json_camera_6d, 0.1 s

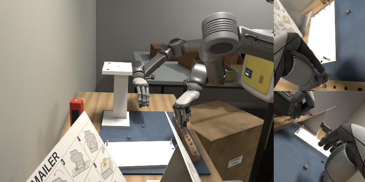R 34 67 1249, -1 99 -14, 14 -13 -98, 98, tips 9 -6 134, 25 109 135, 7 108 136, -11 109 131. L 196 142 1065, 9 98 16, 80 -17 57, 0, tips 17 -40 134, 17 -60 136, 7 -48 70, -11 -45 63. Base. Camera 590, 6 -94 -35
{"right": {"position": [0.034, 0.067, 1.249], "rotation": [0.990, 0.025, 0.139, 0.141, -0.135, -0.981], "gripper": 0.098, "thumb": [0.009, -0.006, 0.134], "index": [0.025, 0.109, 0.135], "middle": [0.007, 0.108, 0.136], "ring": [-0.011, 0.109, 0.131]}, "left": {"position": [0.196, 0.142, 1.065], "rotation": [-0.592, -0.076, 0.802, 0.801, -0.167, 0.575], "gripper": 0.000, "thumb": [0.017, -0.040, 0.134], "index": [0.017, -0.060, 0.136], "middle": [0.007, -0.048, 0.070], "ring": [-0.011, -0.045, 0.063]}, "base": [0.000, 0.000, 0.000]}

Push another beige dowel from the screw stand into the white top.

{"right": {"position": [0.034, 0.067, 1.249], "rotation": [0.990, 0.025, 0.139, 0.141, -0.135, -0.981], "gripper": 0.098, "thumb": [0.009, -0.007, 0.134], "index": [0.025, 0.109, 0.136], "middle": [0.007, 0.108, 0.136], "ring": [-0.011, 0.109, 0.131]}, "left": {"position": [0.179, 0.165, 1.017], "rotation": [-0.592, -0.075, 0.802, 0.801, -0.166, 0.575], "gripper": 0.000, "thumb": [0.018, -0.048, 0.132], "index": [0.018, -0.053, 0.134], "middle": [0.007, -0.049, 0.069], "ring": [-0.011, -0.046, 0.062]}, "base": [0.000, 0.000, 0.000]}
